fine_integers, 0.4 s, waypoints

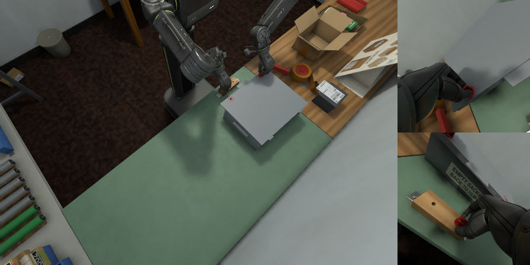R 361 -45 44, 0 0 -100, 100 0 0, 10, tips 12 23 104, 13 55 105, 5 36 63, -8 34 55, -18 33 50. L 470 107 131, 0 -1 -100, -100 0 0, 0, tips 14 -31 104, 14 -43 105, 6 -38 53, -9 -36 47, -18 -35 42. Base. Camera 720 -563 951, -26 23 -94, 67 74 -1
36057,-4535,4363,-22196,-22209,8,1045,1229,2283,10447,1292,5526,10537,488,3649,6282,-828,3360,5531,-1752,3322,4993,46991,10669,13068,22191,-22220,100,0,1389,-3147,10447,1388,-4332,10548,566,-3809,5310,-859,-3605,4706,-1842,-3517,4242,0,0,0

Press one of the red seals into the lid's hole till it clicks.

36150,-4570,4348,-22192,-22200,12,371,1229,2783,10447,1292,5027,10537,481,3643,6283,-838,3309,5536,-1724,3323,5004,47005,10614,13143,22194,-22222,39,0,1690,-5149,9646,1730,-2709,9820,567,-3813,5305,-888,-3542,4693,-1811,-3518,4232,6,16,-1
